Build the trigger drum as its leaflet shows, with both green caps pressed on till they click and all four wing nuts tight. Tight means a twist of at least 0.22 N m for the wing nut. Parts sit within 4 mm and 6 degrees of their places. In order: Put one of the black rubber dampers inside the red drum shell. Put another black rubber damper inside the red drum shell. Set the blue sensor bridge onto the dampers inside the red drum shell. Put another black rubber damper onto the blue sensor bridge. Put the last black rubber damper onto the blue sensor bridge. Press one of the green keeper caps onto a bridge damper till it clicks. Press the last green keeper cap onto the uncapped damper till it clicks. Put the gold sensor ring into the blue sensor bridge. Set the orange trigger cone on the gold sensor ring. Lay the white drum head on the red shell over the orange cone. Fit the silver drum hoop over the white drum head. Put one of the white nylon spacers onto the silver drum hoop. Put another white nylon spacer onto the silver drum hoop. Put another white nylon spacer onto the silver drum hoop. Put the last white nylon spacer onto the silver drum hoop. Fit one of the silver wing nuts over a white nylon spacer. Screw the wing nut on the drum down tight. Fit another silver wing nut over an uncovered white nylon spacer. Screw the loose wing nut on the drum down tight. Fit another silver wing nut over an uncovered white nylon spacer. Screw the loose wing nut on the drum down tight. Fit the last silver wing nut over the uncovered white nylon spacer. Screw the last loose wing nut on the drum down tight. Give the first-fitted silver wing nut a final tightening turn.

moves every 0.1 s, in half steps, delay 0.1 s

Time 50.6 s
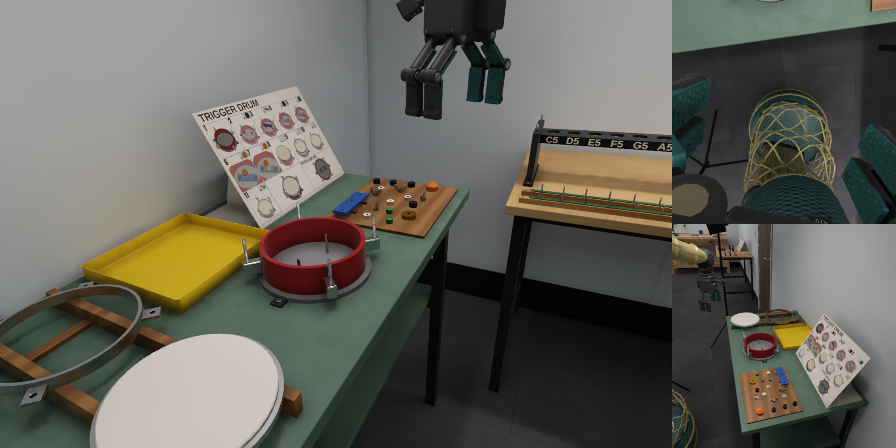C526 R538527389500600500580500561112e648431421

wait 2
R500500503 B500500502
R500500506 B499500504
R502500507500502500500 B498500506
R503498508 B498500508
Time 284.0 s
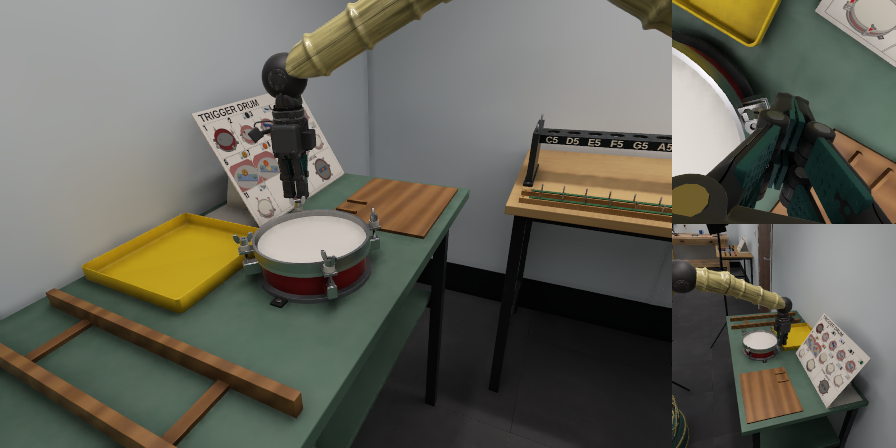C526 R476579455500600500524500597000e582472428

R549498474500484500500e538466512
R517500459500484497500
R495500451500482497500
R485500453500482500500
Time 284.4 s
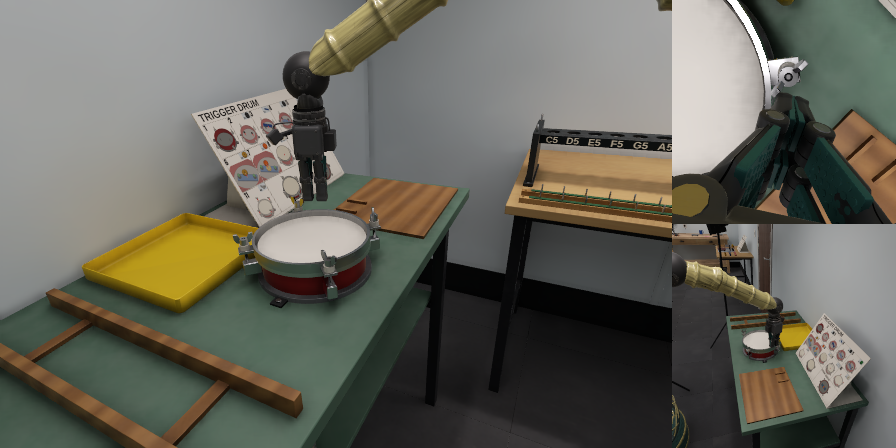C526 R484579448500600500511500599000e590464429

R466498475500482500500
R443500495500482500500
R426502497500482500500
R425502495500482500500
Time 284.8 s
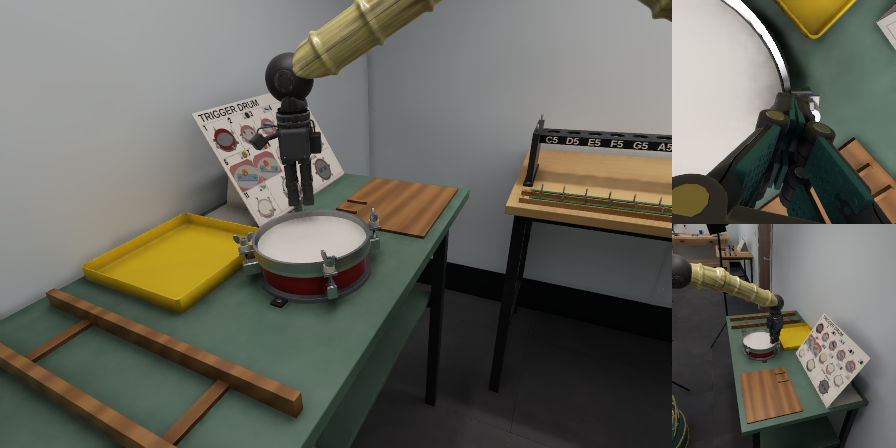C526 R476579444500600500498500600000e585468427

R447500512500484500500
R473500534499484502500
R492500549500482503500
R503500548502482501500
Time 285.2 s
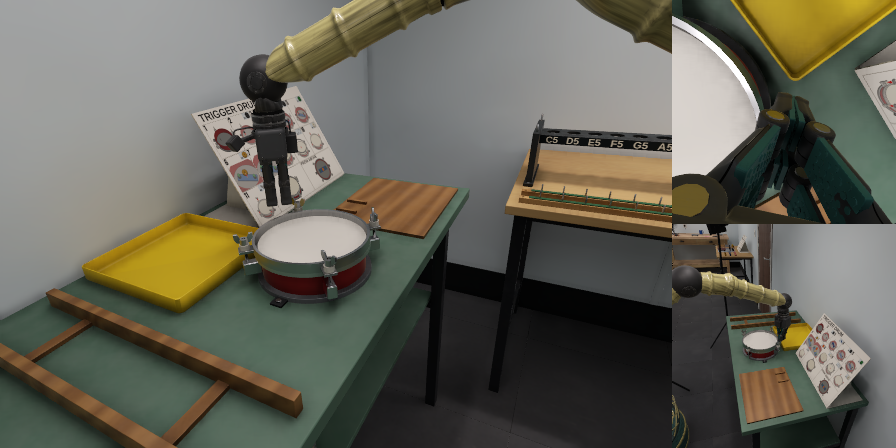C526 R466579448500600500485501599000e577478427

R528500532500482500500
R548496518500484500500
R540486519502490501500
R517476517502498501534
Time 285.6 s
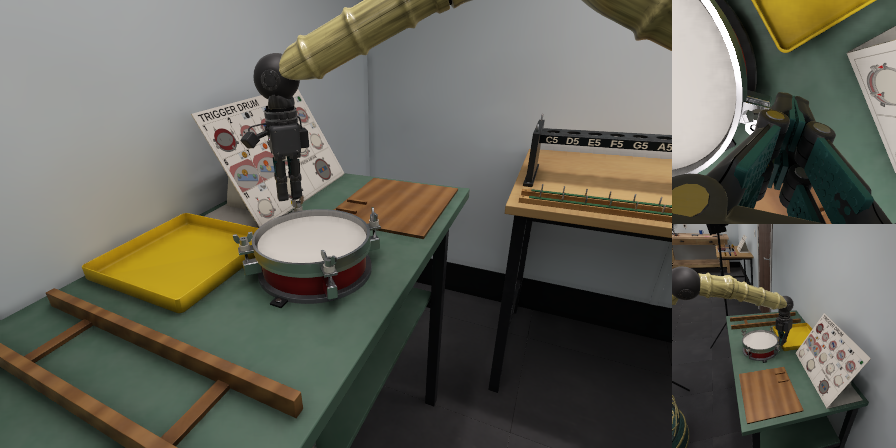C526 R472579454500600500472500596000e581477433

R510484482e513484501
R515494452
R514496459
hold
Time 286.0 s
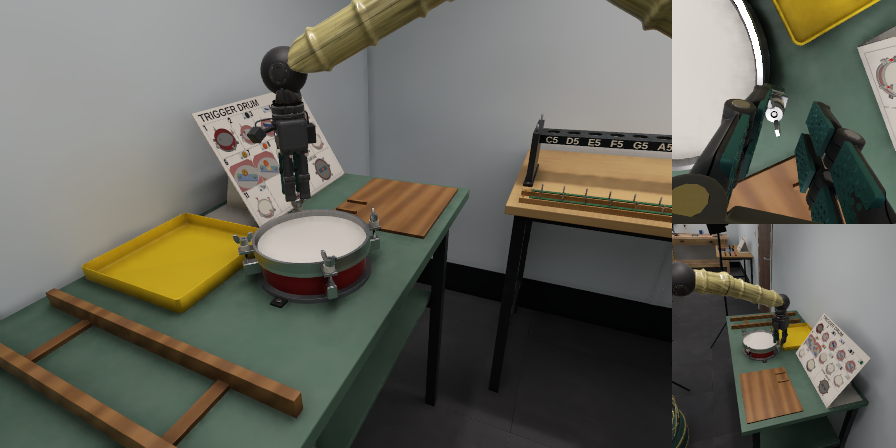C526 R475576450500600500472499596034e585472433

R498500499
hold
hold
hold
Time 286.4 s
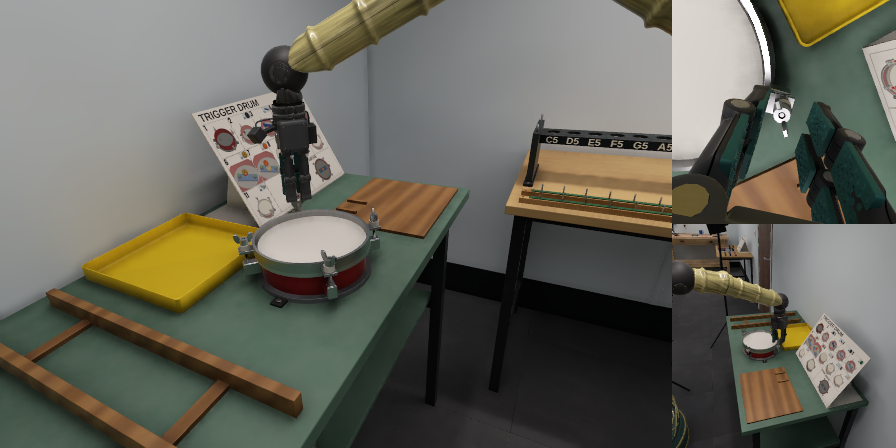C526 R475576450500600500472500596034e586471432

hold
hold
hold
R501514498
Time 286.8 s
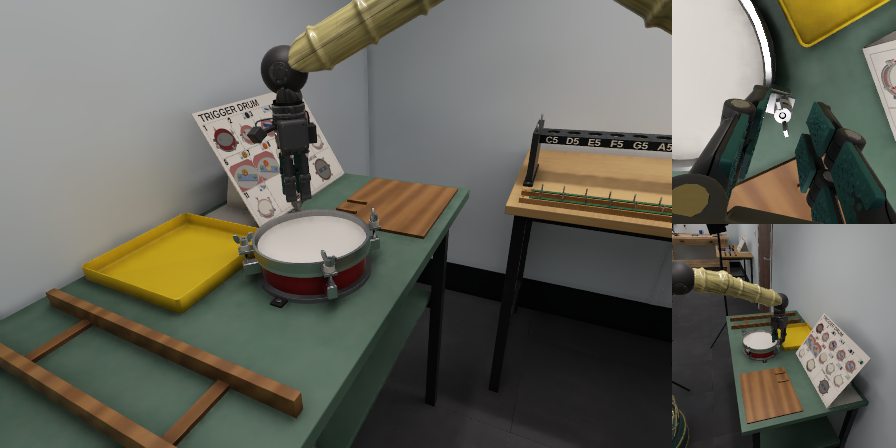C526 R475576449500600500472500596034e586471432

R500528500
R500528500
R500518500
R501508498
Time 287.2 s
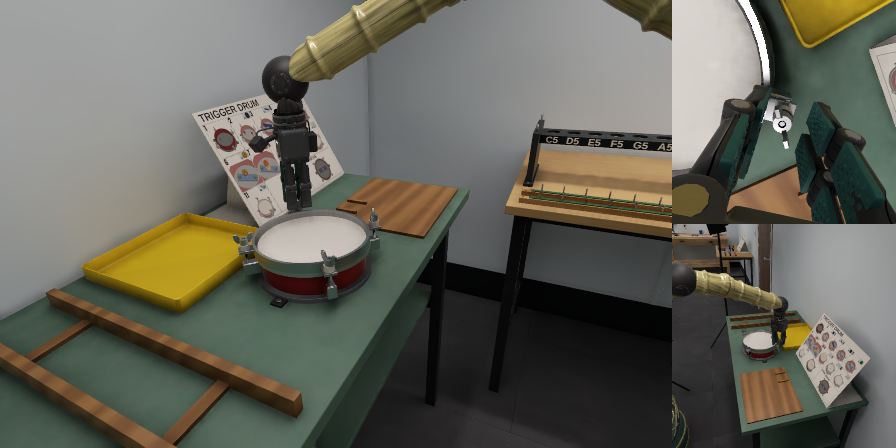C526 R475581449500600500472500596034e585473433

hold
hold
R500500500500500500466
hold
hold
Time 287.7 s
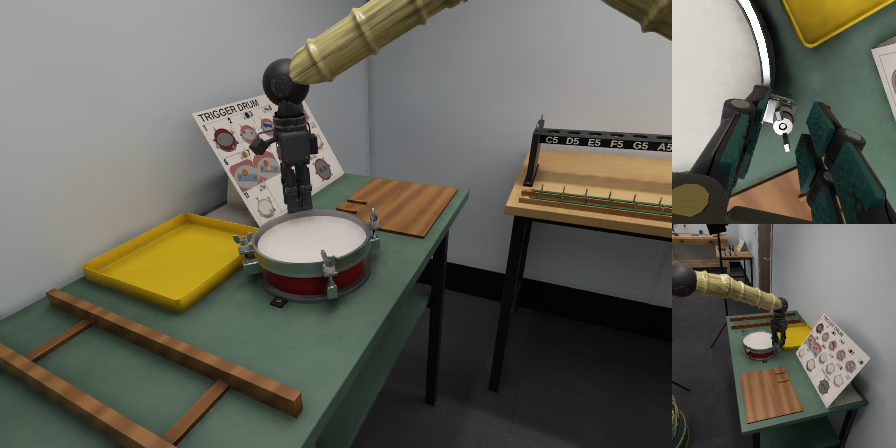C526 R475581449500600500472500596032e584474433

hold
R500498500500506500500
R500498500500546500500
R500498500500580500500
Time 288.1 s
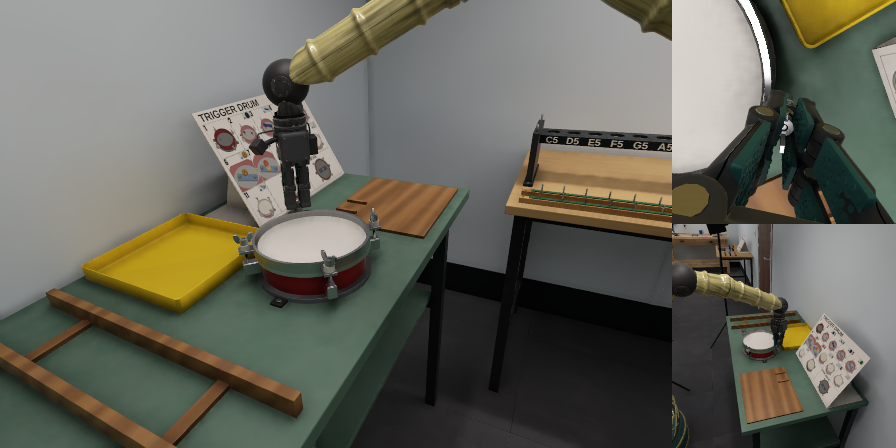C526 R475581449500600500474500597009e584473433

R499498502500562500500
hold
hold
hold
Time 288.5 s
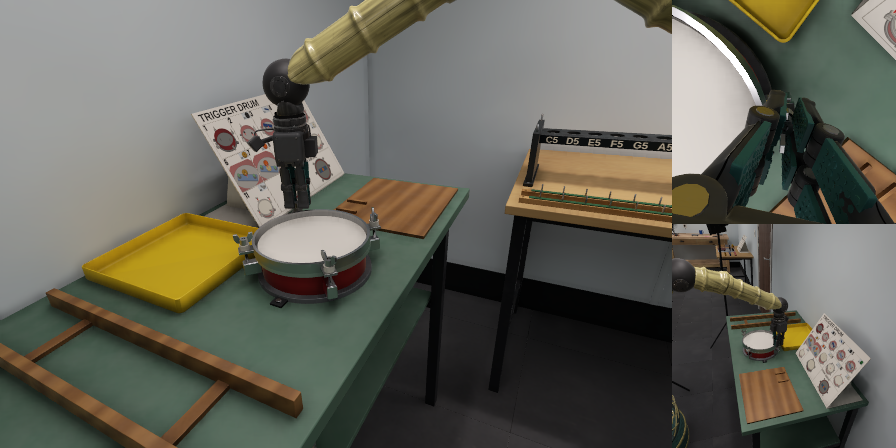C526 R475581449500600500512500599009e582471427

R499498502500532500500
R499498502500562500500
R500500500500572500500e488490471
R499500502500568500500
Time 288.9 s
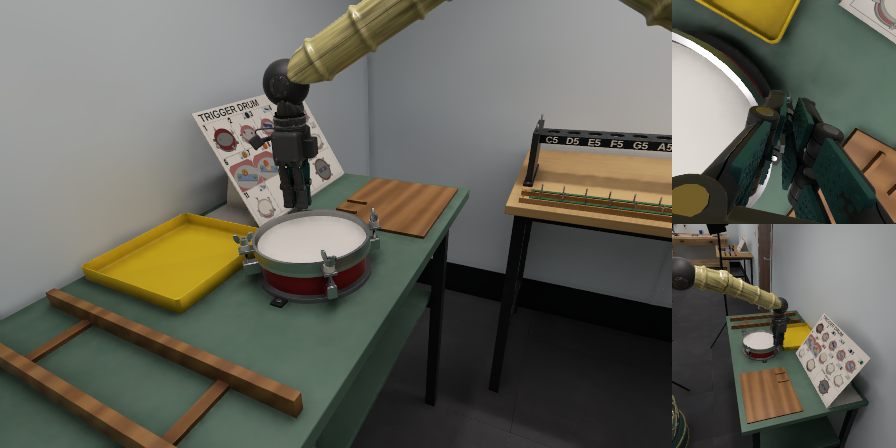C526 R475581449500600500534500594009e581470424

R499500502500544500500
hold
hold
R500500503500504500521
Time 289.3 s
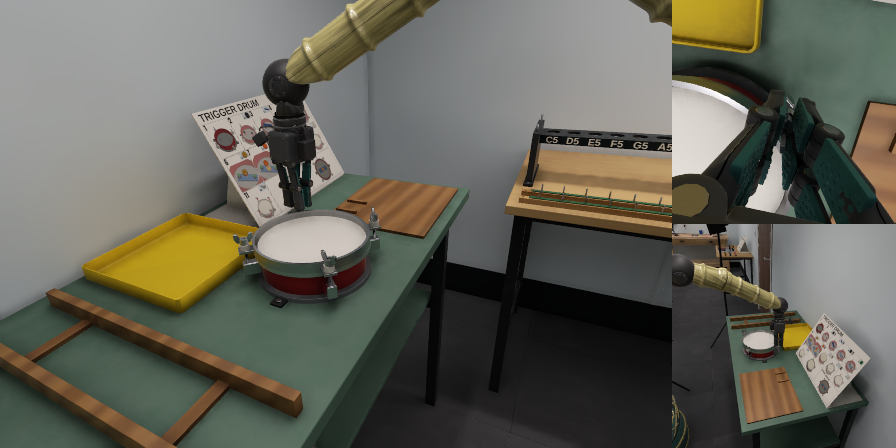C526 R475581449500600500561500579009e579469421

hold
R500500500
hold
hold
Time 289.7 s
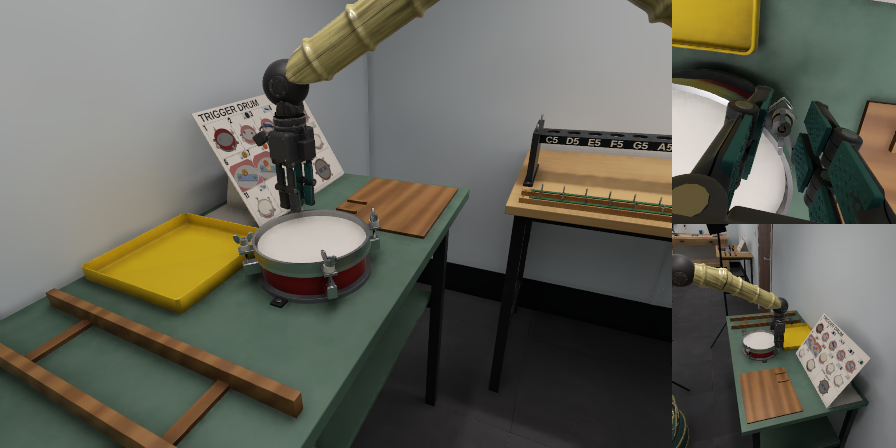C526 R475581450500600500562500578031e579469421

hold
R500480500
R505458497500502500510
R527442484500514500500
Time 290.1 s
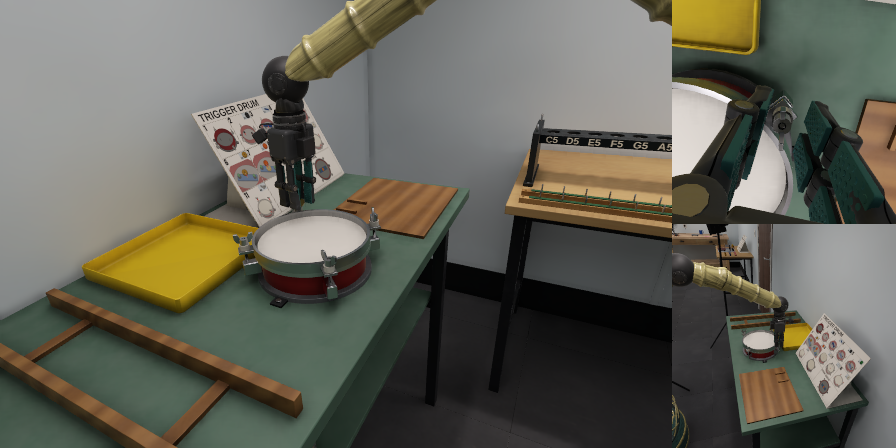C526 R475579450500600500562500578031e580468420

R553440469500526500500
R577456458500532500500
R592480450498534499500
R596496448500534497500e557430459
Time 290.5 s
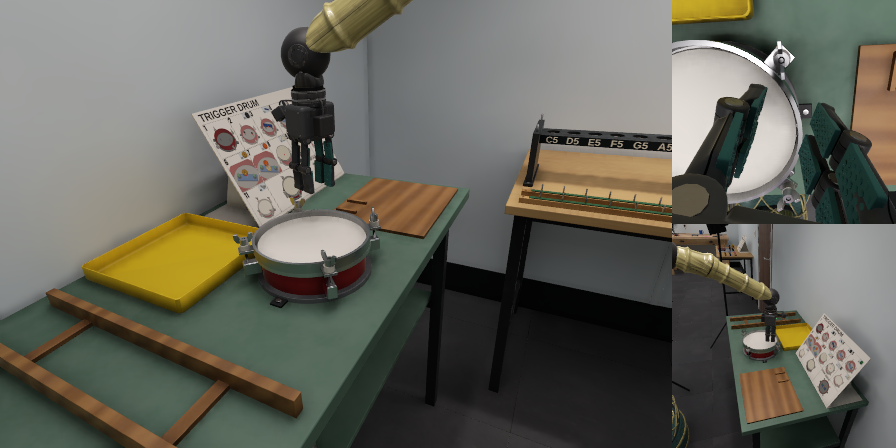C526 R488568442499600500576501565041e589454414

R594500450500534497500
R586502453498530499500
R575508459498524499500
R553520469500514497500
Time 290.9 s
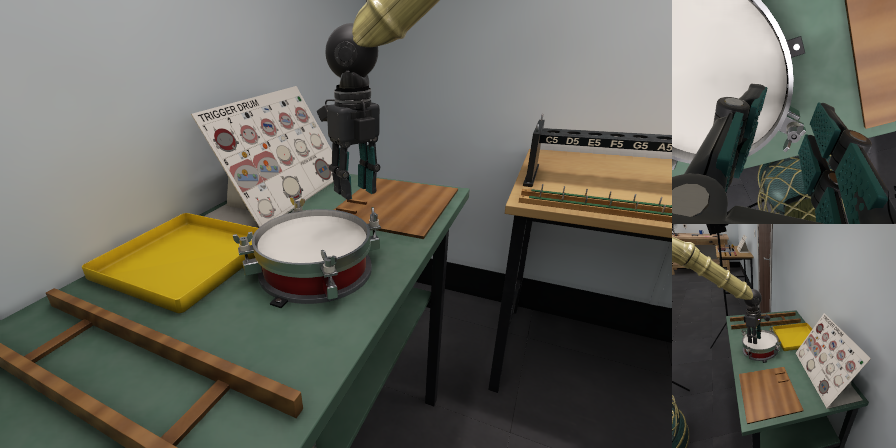C526 R507569432499600500589501545041e600440405

R534532482
R515542492
R505548497
R498540499
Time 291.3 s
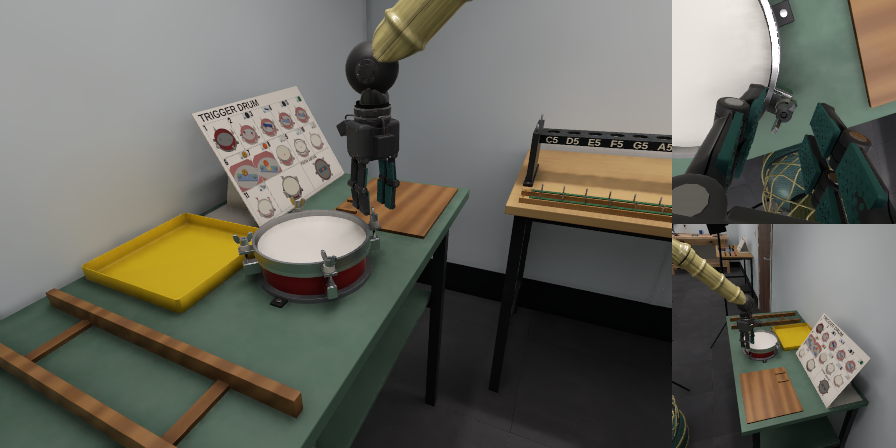C526 R514576428500600500591500541041e602438401

R498528499
R500512500
hold
hold
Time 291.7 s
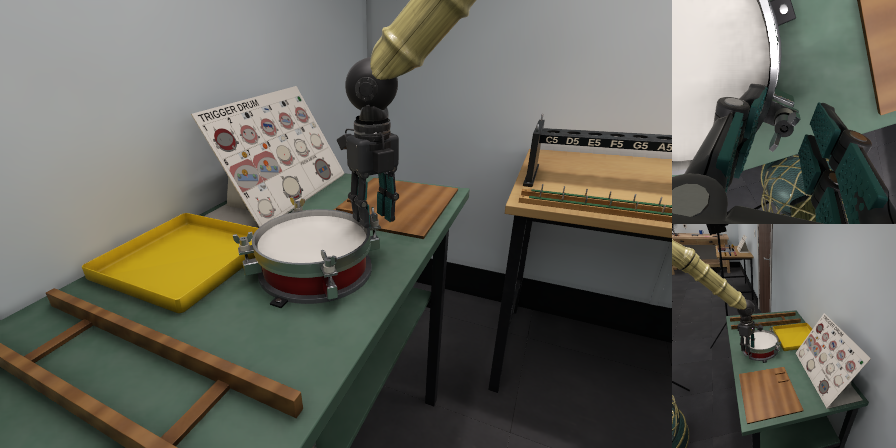C526 R514581428500600500591500541041e598441402

R500500497500500500460
hold
R500500500
hold
hold
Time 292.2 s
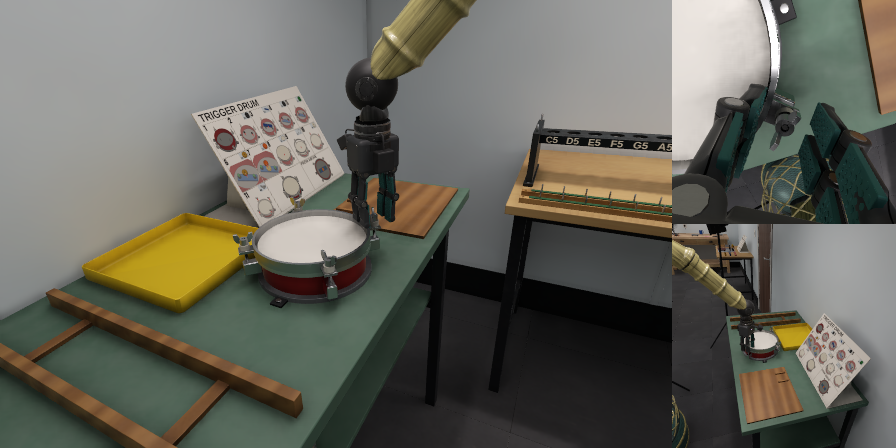C526 R513581428500600500591500541040e598441402

hold
hold
hold
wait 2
R500498500499538502500
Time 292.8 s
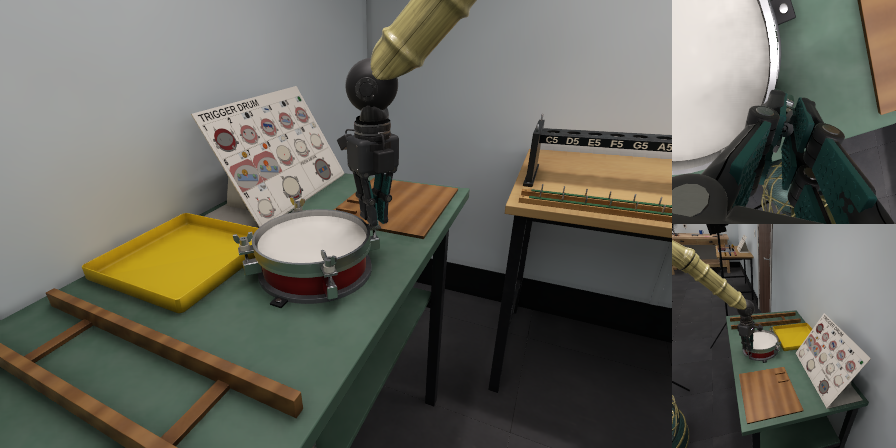C526 R514581428500600500591500541009e598441402

R500500500499578502500
R498500499500592500500e473500431
R498500499501594498500
R500500500501594498500
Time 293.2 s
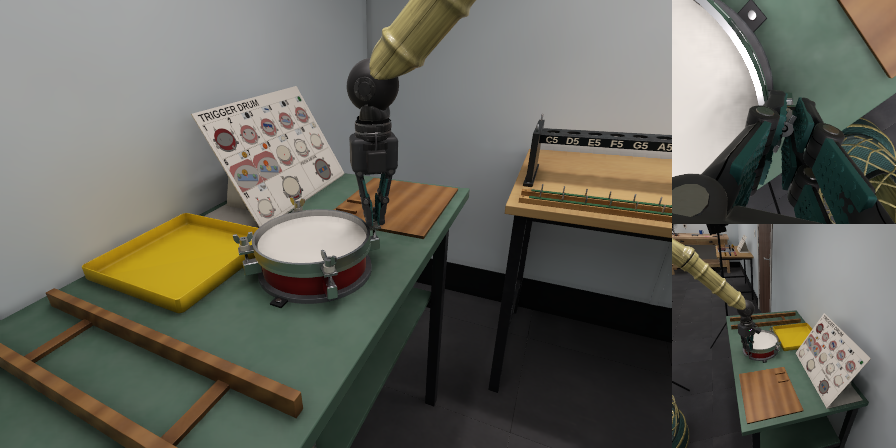C526 R514581428500600499600500497009e595441393

R500500500501594498500
R500500500501594498500e471512430
R500500500500588500500
R500500500500554500500
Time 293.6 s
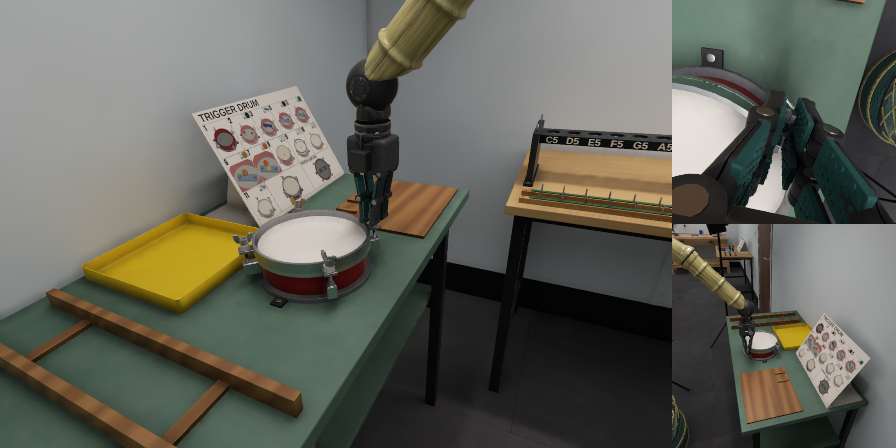C526 R514581428500600500574500433009e588443378

R500500500501520498500
hold
hold
R500500500502530501500e505498507
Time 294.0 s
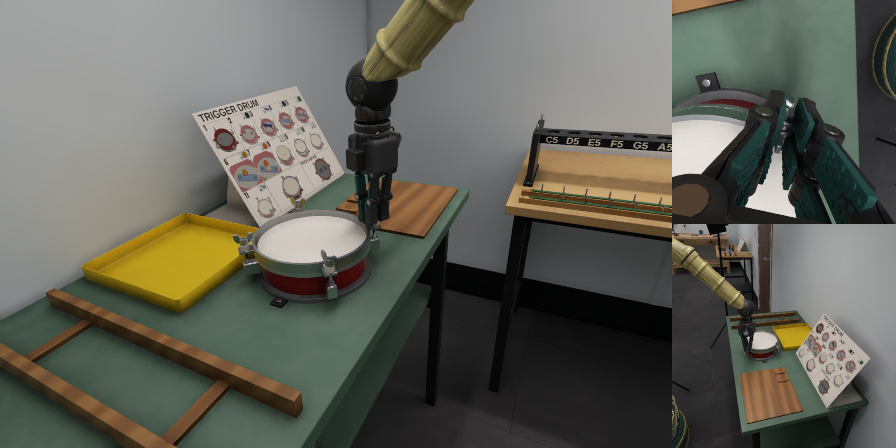C526 R514581428500600500557500418010e586444373

R500500500502558501500e507496514
R500500500499568502500e505496510
R500500500499564502500e498500499
R498500499500542500500
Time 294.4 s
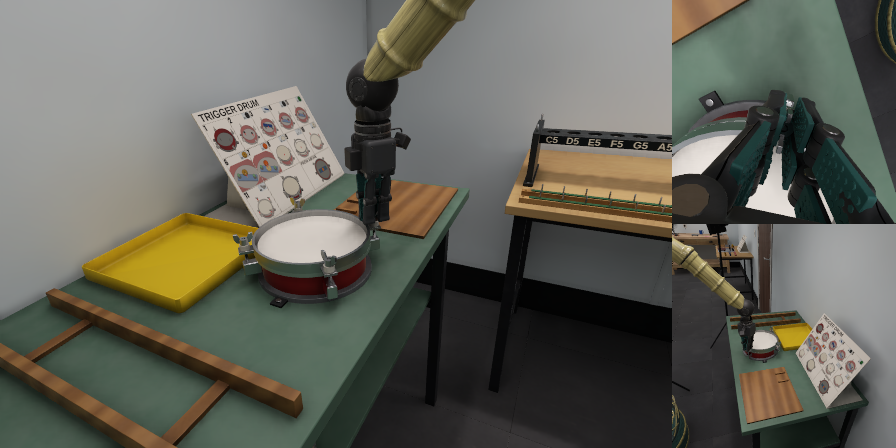C526 R514581428500600500527500404009e587443374

hold
hold
R500500500499542502500e500500497
R500500500499574502500e497502495
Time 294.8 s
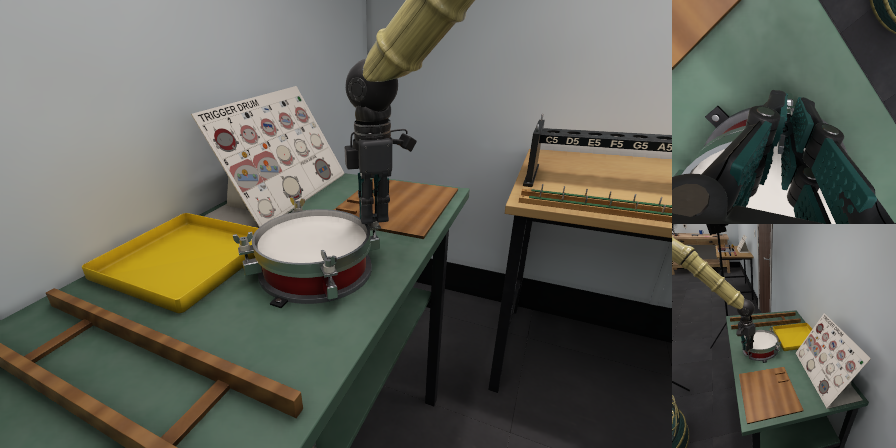C526 R514581428500600501511500401008e586444373

R500500500499558502500e498502496
hold
hold
hold
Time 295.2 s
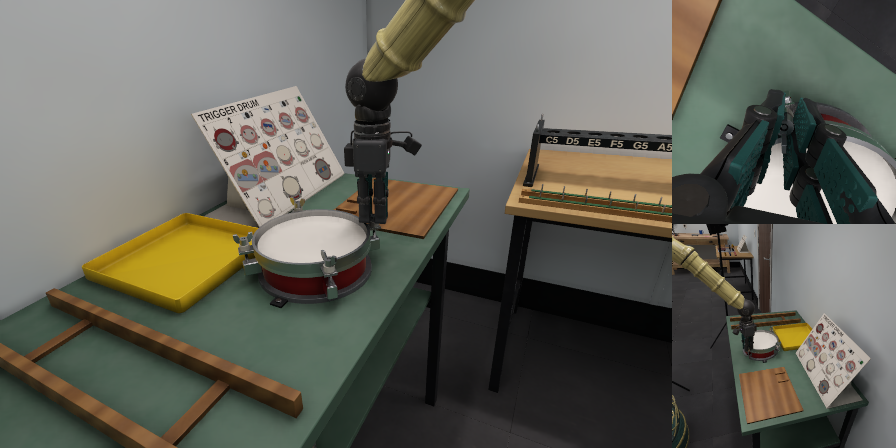C526 R513581428500600500477500403012e586444373

R500500500500506500518
hold
hold
hold
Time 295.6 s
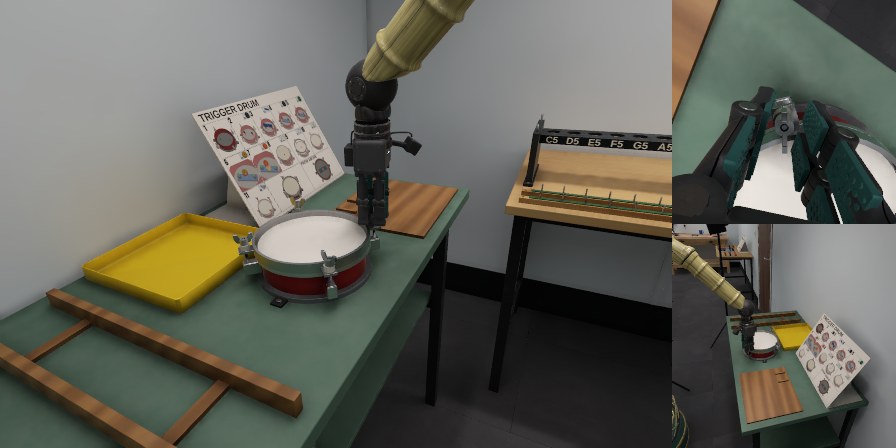C526 R513581428500600500475500403029e586444372

hold
hold
R500484500
R501466498
R501442498
